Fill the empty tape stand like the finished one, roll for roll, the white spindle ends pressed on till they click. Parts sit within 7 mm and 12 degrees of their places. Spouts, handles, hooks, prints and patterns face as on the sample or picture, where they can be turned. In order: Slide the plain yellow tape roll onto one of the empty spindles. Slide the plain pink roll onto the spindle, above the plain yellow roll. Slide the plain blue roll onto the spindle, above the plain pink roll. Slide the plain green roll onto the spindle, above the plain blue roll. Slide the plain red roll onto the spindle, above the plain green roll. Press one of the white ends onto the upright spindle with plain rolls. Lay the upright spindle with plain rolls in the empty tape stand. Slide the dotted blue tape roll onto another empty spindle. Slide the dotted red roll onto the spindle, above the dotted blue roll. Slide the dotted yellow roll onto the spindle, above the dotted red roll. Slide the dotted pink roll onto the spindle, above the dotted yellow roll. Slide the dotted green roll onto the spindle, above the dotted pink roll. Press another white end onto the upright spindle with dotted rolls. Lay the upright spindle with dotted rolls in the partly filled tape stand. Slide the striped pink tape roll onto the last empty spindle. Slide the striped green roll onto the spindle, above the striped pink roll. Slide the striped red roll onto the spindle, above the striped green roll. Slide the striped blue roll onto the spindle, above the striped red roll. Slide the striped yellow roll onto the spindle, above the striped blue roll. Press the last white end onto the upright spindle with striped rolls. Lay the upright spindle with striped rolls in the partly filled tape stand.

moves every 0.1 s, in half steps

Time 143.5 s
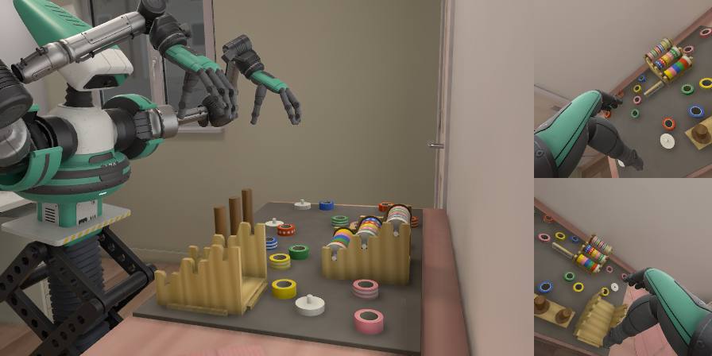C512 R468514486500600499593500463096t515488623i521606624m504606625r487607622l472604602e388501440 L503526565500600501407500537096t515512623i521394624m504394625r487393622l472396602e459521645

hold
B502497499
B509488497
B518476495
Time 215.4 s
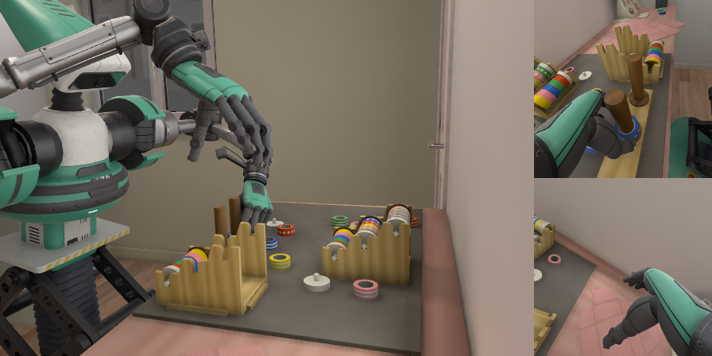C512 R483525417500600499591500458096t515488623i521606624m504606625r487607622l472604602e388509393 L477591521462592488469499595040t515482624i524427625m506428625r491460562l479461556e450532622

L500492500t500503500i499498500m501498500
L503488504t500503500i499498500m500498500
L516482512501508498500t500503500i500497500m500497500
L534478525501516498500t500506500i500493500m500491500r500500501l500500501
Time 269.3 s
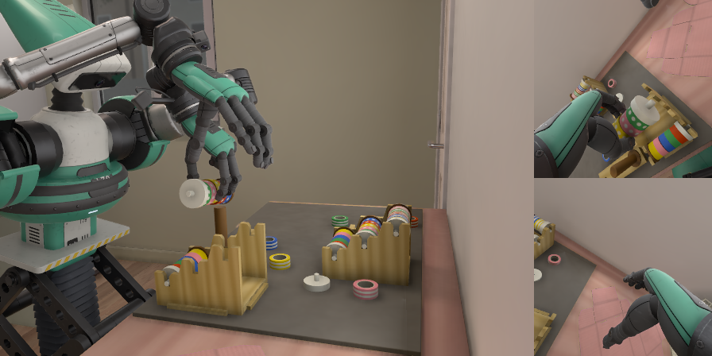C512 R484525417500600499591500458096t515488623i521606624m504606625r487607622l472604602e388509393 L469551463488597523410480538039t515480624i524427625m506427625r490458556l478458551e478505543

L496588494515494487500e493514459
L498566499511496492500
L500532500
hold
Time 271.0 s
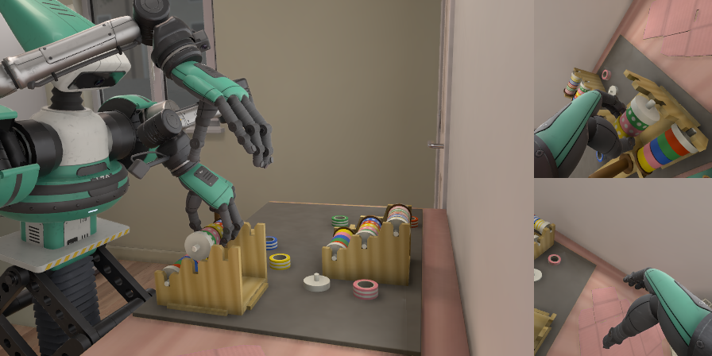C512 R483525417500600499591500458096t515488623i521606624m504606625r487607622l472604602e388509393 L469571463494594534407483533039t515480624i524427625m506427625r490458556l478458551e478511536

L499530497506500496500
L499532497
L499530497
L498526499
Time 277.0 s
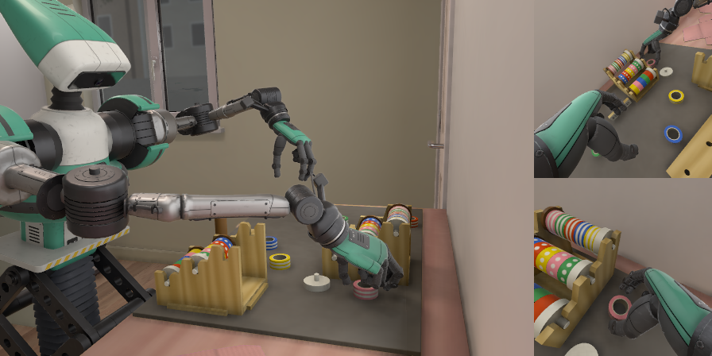C512 R542594457508591540598500481055t515513624i524583625m506583625r490540566l478539559e429544428 L511558538490599487422500563064t515493624i524414626m507414626r490460566l478461559e446528625

R498522499t500509499i500494499m500494499r500500499l501500499
Rt500495500i500501500m500501501r500500501l500500501
Ri500501500m500502501
Rm500503501
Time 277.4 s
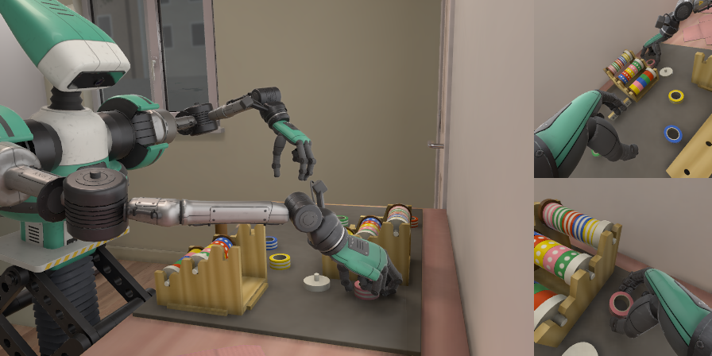C512 R542596457509591540598499481052t515514624i523581625m507580624r490540566l478539560e429545428 L511558538490599487422500563064t515493624i524414626m507414626r490460566l478461559e446528625

R499506502t500503500i500497500m500499501
R499502502t500510500i500491500m500493501
R499498502t500513500i500488500m500489501
Rt500511500i500488500m500488500
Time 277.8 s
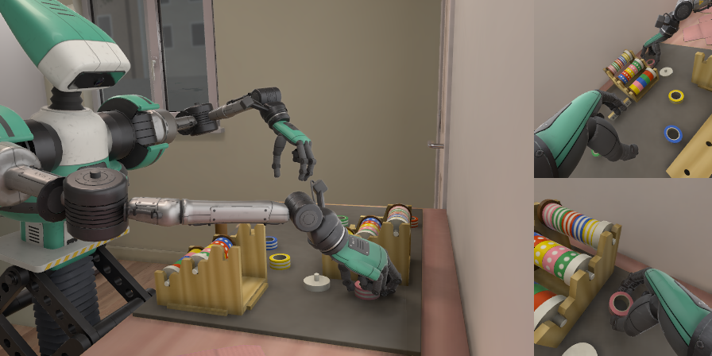C512 R542595457509591540598499480041t515519624i524575625m507577626r490540566l478539560e429544428 L511558538490599487422500563064t515493624i524414626m507414626r490460566l478461559e446528625

R497496501t500499500i500499500m499497500
R496478503499496502500t501508498i499498499m499499498r500500499l501500499
R496452503500494500500t502516497i499496499m499496498r500500497l501500497
R490428506500490500500t502520496i499492499m500494498
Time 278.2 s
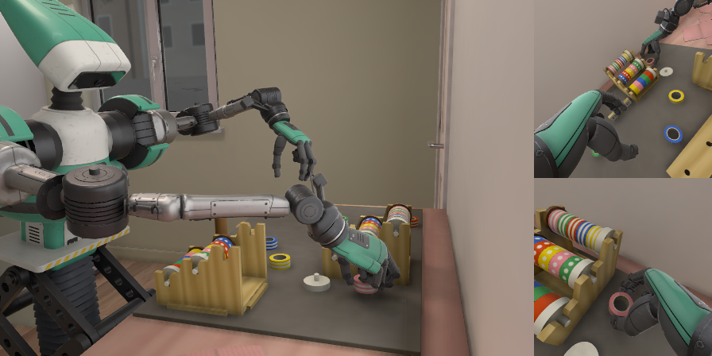C512 R541593457507592540598500482040t515519624i524574625m506575625r490540566l479539559e429542427 L511558538490599487422500563064t515493624i524414626m507414626r490460566l478461559e446528625

R479418512502488501500i499491498m500492498r500500497l501500497
R463416522500484500500t501518496i499488498m500490498r500500497l501500497
R451424532500482500500r500500497
R439434539500482500500r500500497l500500498
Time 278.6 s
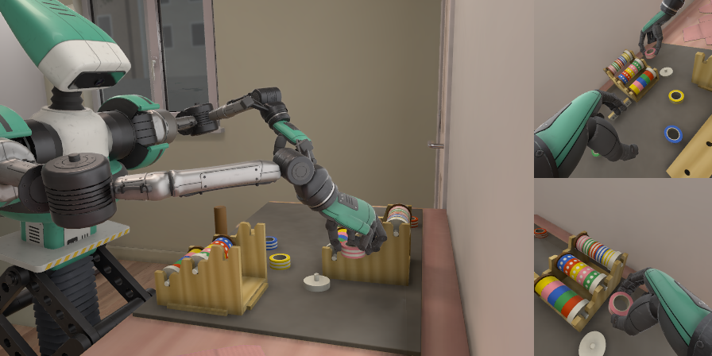C512 R534575461503592540600499493038t515521624i524574626m506574625r490540561l479539555e426536420 L511558538490599487422500563064t515493624i524414626m507414626r490460566l478461559e446528625

R433442543502480501500r500500497l500500498
R426452549502478501500
R422460551501478503500t501519496r500501498l500501498
R419466554499478502500
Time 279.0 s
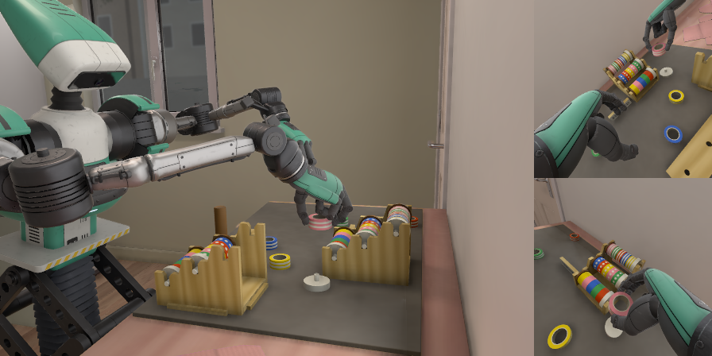C512 R521566470499591540600499505038t515521624i524573626m506574625r490540558l479539553e420533411 L511558538490599487422500563064t515493624i524414626m507414626r490460566l478461559e446528625

R415470557500478500500
R411476560502478501500i499490498r499501499l500501499
R411478560502478501500
R411480560501478503500
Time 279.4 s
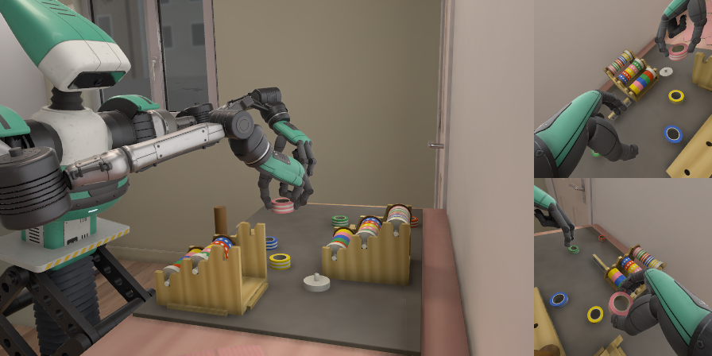C512 R501560482492592539598499522038t515521624i524573626m506574625r490541557l478541551e414532406 L511558538490599487422500563064t515493624i524414626m507414626r490460566l478461559e446528625

R411480560499478502500r500502499l500501499e485488486
R411480560500478500500e489486490
R411480560502478501500e491490491
R414488559501478503500
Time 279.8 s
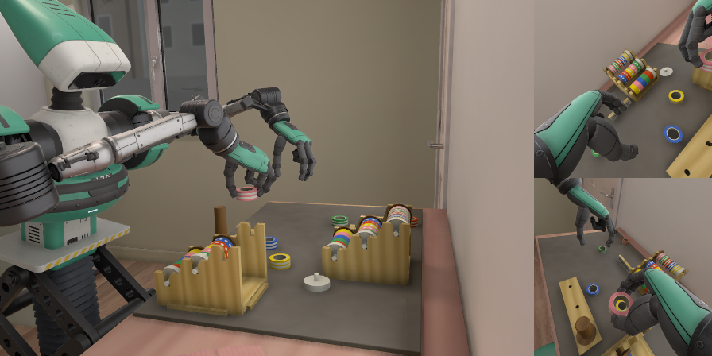C512 R485556493487592537594499534038t515521624i524573626m506574625r490543556l478542550e411530403 L511558538490599487422500563064t515493624i524414626m507414626r490460566l478461559e446528625

R421500553499478502500
R447520537500482500500
R473534518502490501500
R491526505502496501500
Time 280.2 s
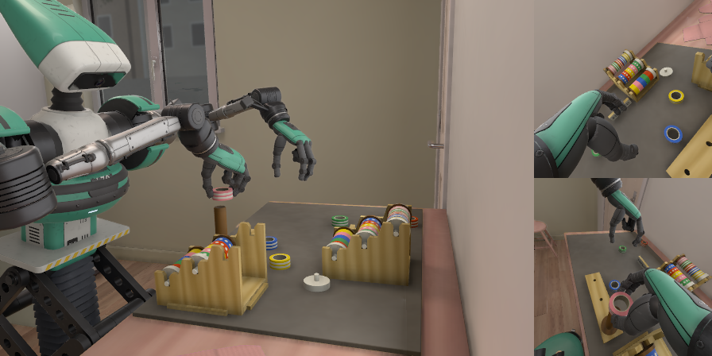C512 R471559502482592535588500547038t515521624i524573626m506574625r490543556l478542550e411532403 L511558538490599487422500563064t515493624i524414626m507414626r490460566l478461559e446528625

R497512501
R500502500
hold
R500500500t501514497i499492498m500494498
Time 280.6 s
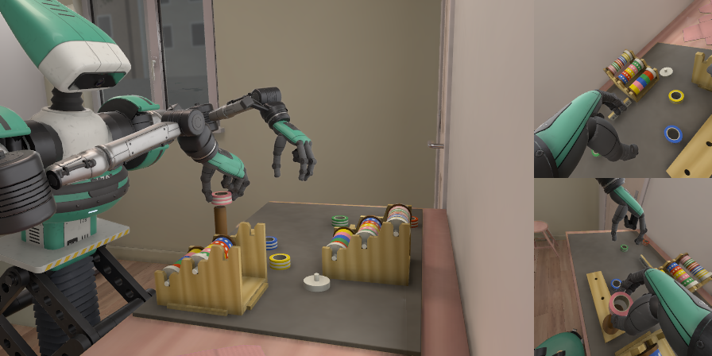C512 R471560502481592535588500547038t515521624i524573626m506574625r490543556l478542550e411533403 L511558538490599487422500563064t515493624i524414626m507414626r490460566l478461559e446528625

R496508498t500505499i500497499m500498499
R492516498t500499500i500501500m500501500
R492530498
R496544500
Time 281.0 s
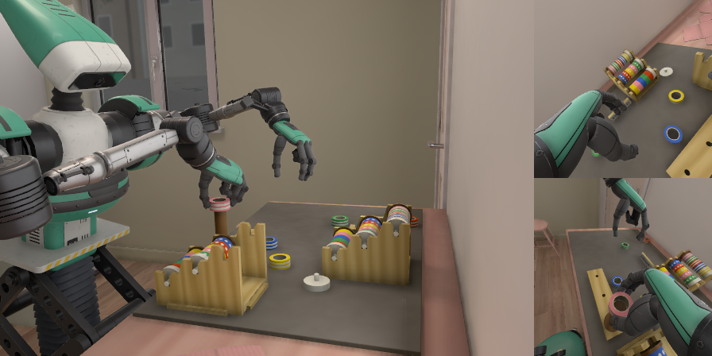C512 R469565502481592535588500547042t515518624i524575626m506576625r490543556l478542550e410534402 L511558538490599487422500563064t515493624i524414626m507414626r490460566l478461559e446528625

R500566500
R500586500
R501592498t500502500
R498586499m500499500
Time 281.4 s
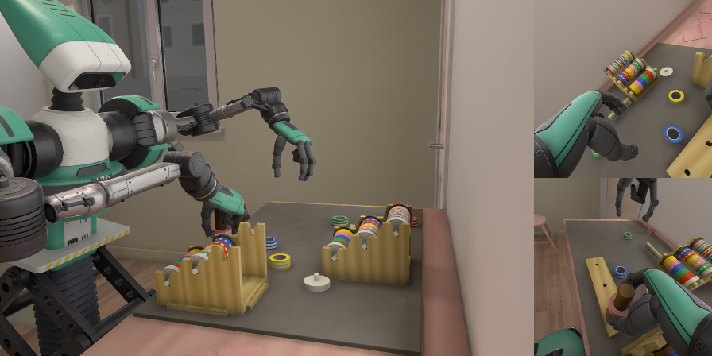C512 R470580502481591536588500548042t515518625i524575626m506576625r490543556l478542550e408542402 L511558538490599487422500563064t515493624i524414626m507414626r490460566l478461559e446528625

R498566499
R498546499t500503500i500499500
R500522500e499502502
hold
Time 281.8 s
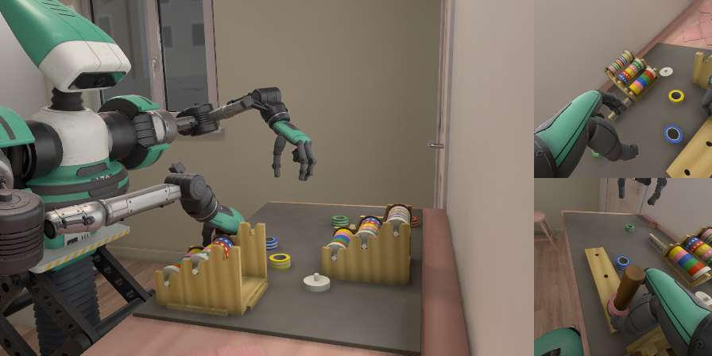C512 R469590502481591536588500548042t515519625i524575626m506576626r490543556l478542550e407546402 L511558538490599487422500563064t515493624i524414626m507414626r490460566l478461559e446528625

hold
R500500500t501503499m500498500
Ri499498500
Rt501500499i499501500m500501499 L502500501500502500500
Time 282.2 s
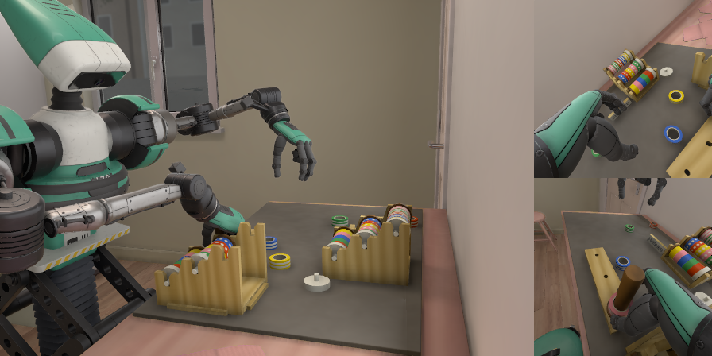C512 R469590502481592536588500548042t515519624i524575626m506576626r490543556l478542550e407546402 L511558538490599487422500563064t515493624i524414626m507414626r490460566l478461559e446528625

R500498500t500493499i499508499m500508499r500499502l500499501 L514500511498506504500
R500496500t500488500i500513499m500514499r500498506l501498505 L533506525496512505500
R500492500i500510500m500510500r500499505l500498504 L552528539495516506500
R500486500i500504500m500503500r500499503l501499506 L568550548494520508500
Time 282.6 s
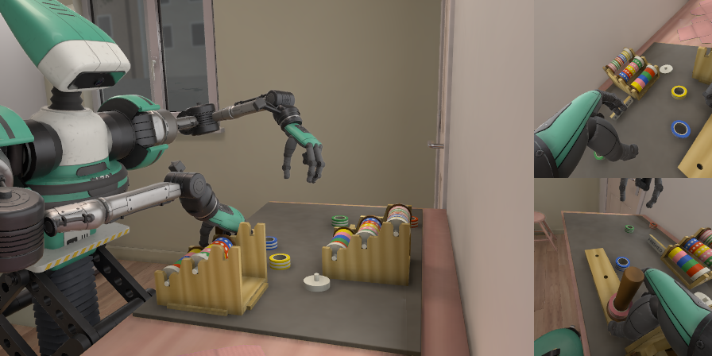C512 R469589502481592536588500548065t515508624i523587625m506588625r490541561l478540555e408545402 L519562543484598486429499570064t515493624i524414626m507414626r490460566l478461559e447528624

R503466495498502499500t500498500r500500502 L574562553494522508500
R503444488498506499500r500500502l501500504 L576564554494522508500
R504418478497512501500r500500502l500500502 L574564553495522506500
R504400469497516501500r500500502 L574562553493522505500e557502456
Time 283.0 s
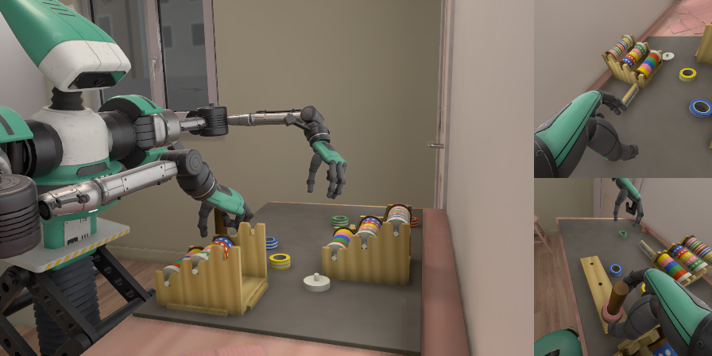C512 R470576498484592535591500542065t515507624i523586625m506587625r490541564l479539559e407540401 L534575554475596484441498581064t515493624i524414626m507414626r490460566l478461559e456529619

R500394458496518500500r500500502 L573562555493520505500
R497398452496518500500 L571558552495518506500
R491402440495520502500r500499501 L551556538497516505500
R485410430493522501500r500499501 L530546521497510501500
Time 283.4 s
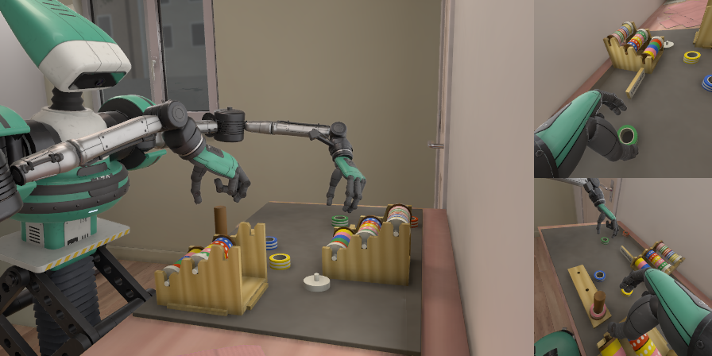C512 R470556487489593534596501528065t515507624i523587625m506587625r490541565l478539559e402530396 L546587563468594484452499588064t515493624i524414626m507414626r490460566l478461559e469531605

R478420421493526501500 L511526510500504500500
R472432415493528501500e437460474 L502508505
R467446407493528501500
R464458400493528501500 L500498500500500500500
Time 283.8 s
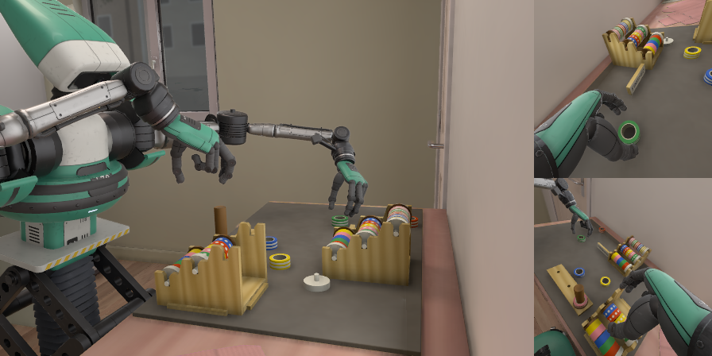C512 R464543469495595531600502509065t515507624i523587625m506587625r490540566l478539559e389522391 L547589564468594484453499588064t515493624i524414626m507414626r490460566l478461559e471533602

R461472397493528501500
R459482396493528501500
R457492395490526502500
R455498394490526502500
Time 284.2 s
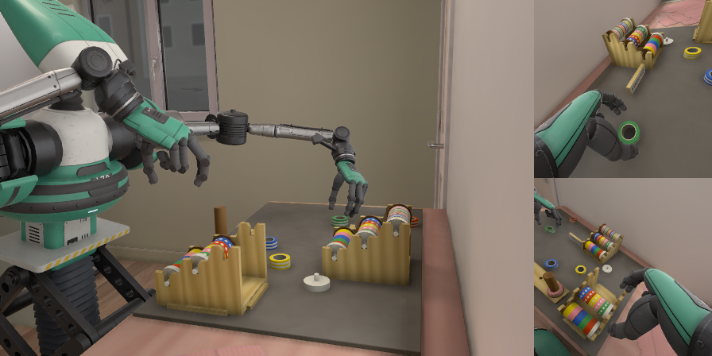C512 R456539447501596526599502489065t515507624i523587625m506587625r490540566l478539559e370523387 L547589564468593484453499588064t515493624i524414626m507414626r490460566l478461559e472533602

R455502394493526501500
R455502394493528501500
R455502396493528501500
R455500396492526503500
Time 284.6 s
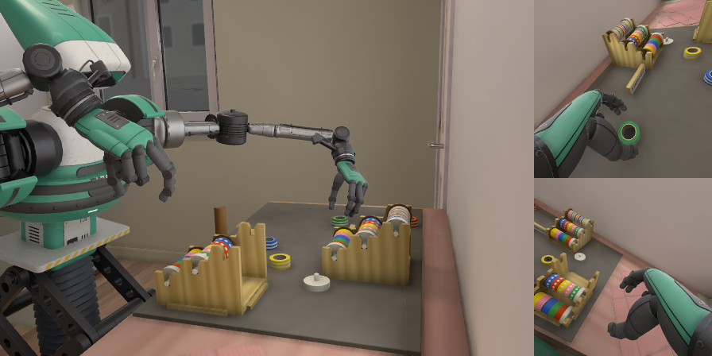C512 R447540425506597521595501469065t515507624i523587625m506587625r490540566l478539559e351525388 L547589564468593484453499588064t515493624i524414626m507414626r490460566l478461559e471533602

R456502397492526503500
R461502401493526501500
R469512425494522499500
R480520453496514500500
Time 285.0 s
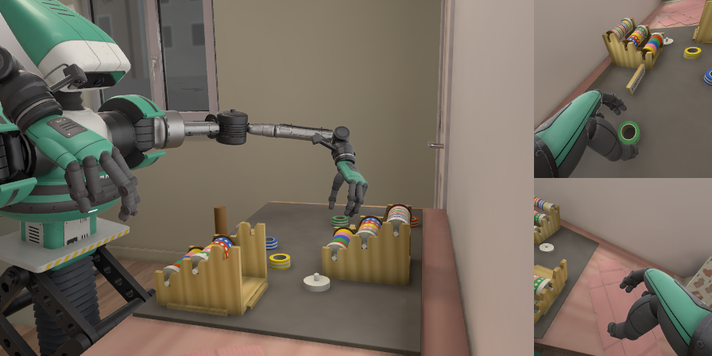C512 R440541407509598516589500454065t515507624i523587625m506587625r490540566l478539559e337526392 L547589564468593484453499588064t515493624i524414626m507414626r490460566l478461559e471533602

R490518480497508501500
hold
hold
hold
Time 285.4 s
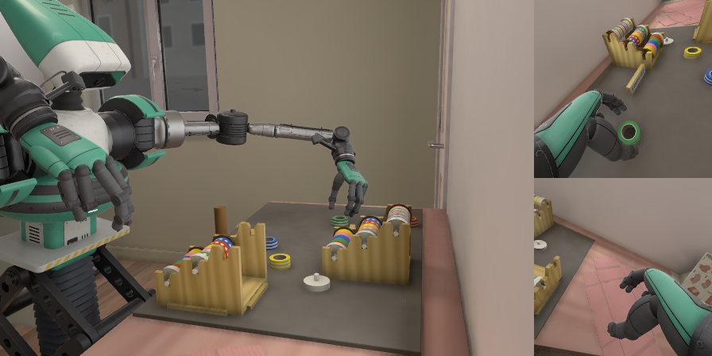C512 R439543405509598515588500452065t515507624i523587625m506587625r490540566l478539559e334526393 L547589564468593484453499588064t515493624i524414626m507414626r490460566l478461559e471533602

hold
hold
L502500501
hold
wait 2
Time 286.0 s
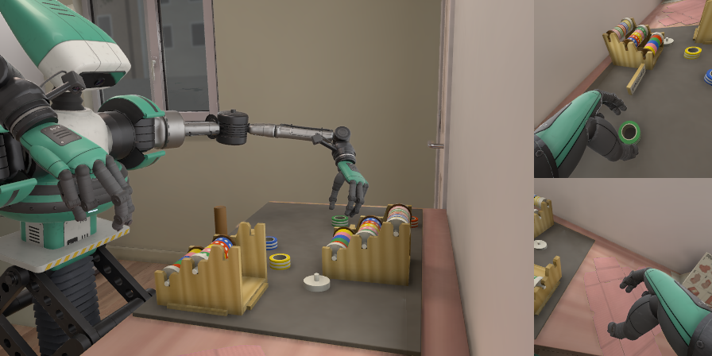C512 R439543406509598515588500452065t515507624i523587625m506587625r490540566l478539559e334526393 L547589564468593484453499588064t515493624i524414626m507414626r490460566l478461559e472533601

L499520502t500495500i500504500m500505500
L499540502
L501540503t500495500m500505500
L502528501t500496500i500504500m500506500
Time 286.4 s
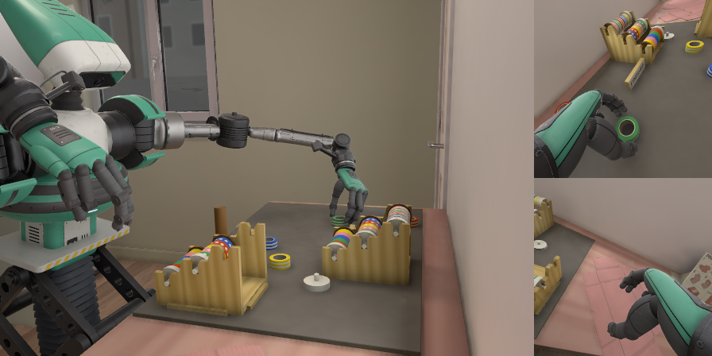C512 R439543406509598515588500452065t515507624i523587625m506587625r490540566l478539559e334526393 L547595564468593484453499588057t515489624i524417626m507418626r490460566l478461559e472535600

L500514500t500496500i500504500m500506500
Lt500496500i500505500m500506500
Lt500496500i500505500m499506500
L497498501t500496500i500506500m499506500
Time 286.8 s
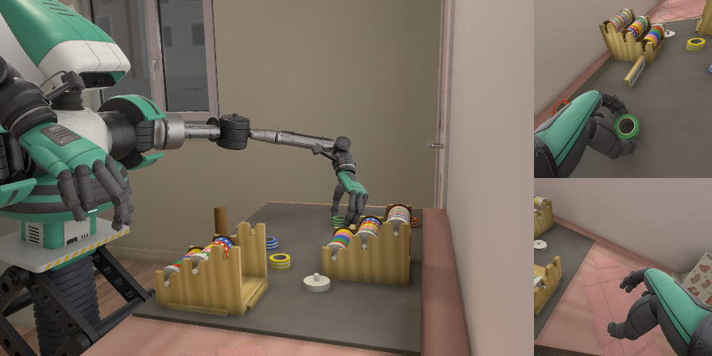C512 R439543405509598515588500452065t515507624i523587625m506587625r490540566l478539559e334526393 L547597564468593484453499588046t515484624i524423626m507424626r490460566l478461559e473536600

L495482497t500496500i500506500m500506500
L486462491500502500500t500499500i500506500m500503500
L462452468500504500500i500502500m500502499
L437456447500504500500t501491499i499504499m500504498r500500499l500500499e458472555
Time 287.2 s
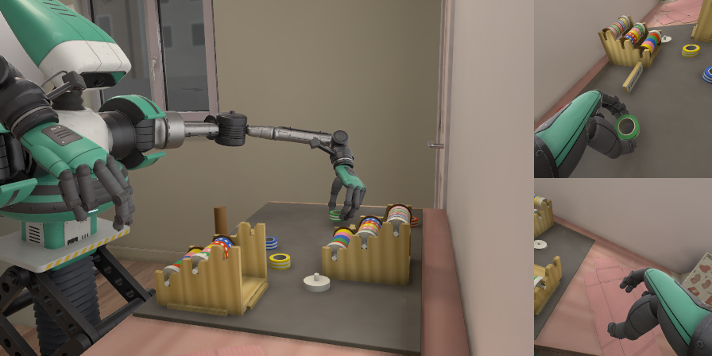C512 R440543406509598515588500452065t515507624i523587625m506587625r490540566l478539559e335526393 L544591561468593484454499589041t515484625i524428626m506428626r490460566l478461559e469534605

L422462436500504500500t501483497i499506498m500507497r500500497l500500497
L418464434500506500500t502479496i499509498m500509497l501500497
L418464434t501480496r500500497
L421462433499506502500t501480496i499510498m499510497r500500497l501499498
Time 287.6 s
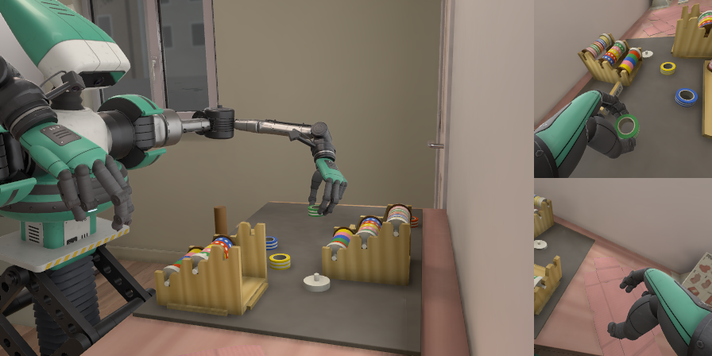C512 R439543406509598515588500452065t515507624i523587625m506587625r490540566l478539559e334526393 L527583548468594486457499590038t515481624i524428625m506429625r490460563l479461556e460530615

L420464435499506502500l501499498
L421464433r500500497l500500498
L420464435497504501500r500500497l500500498
L418464434499506502500
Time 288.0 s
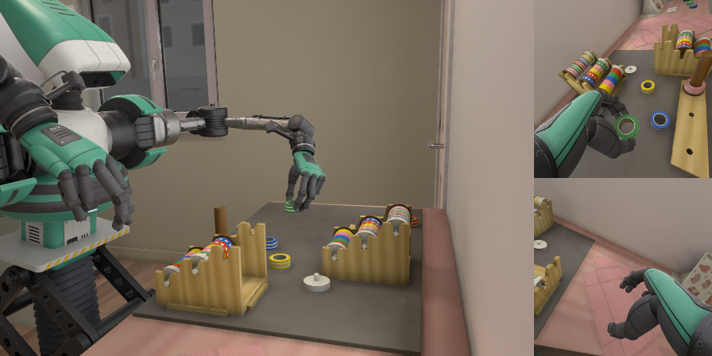C512 R439543406509598515588500452065t515507624i523587625m506587625r490540566l478539559e334526393 L511576535468594487460499592037t515481624i524429625m506430625r490460559l479460554e455529619

L420464435499506502500r500499498l500499498
L421466433500506500500
L421464433500506500500
L420464435499506502500m500509498r499499499l500499499
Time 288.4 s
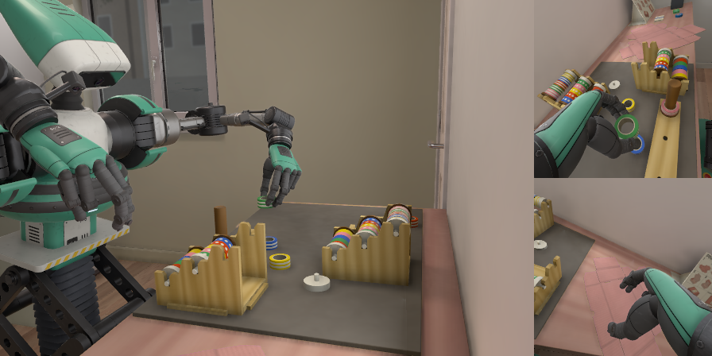C512 R439543406509598515588500452065t515507624i523587625m506587625r490540566l478539559e334526393 L494569521467594489464499593037t515481624i524429625m506430625r491459558l479459552e455528619

L420464435499504502500
L420466435499504502500e521484484
Re503506499 L423466434500506500500r500499499e525480476
L427468438e529480472
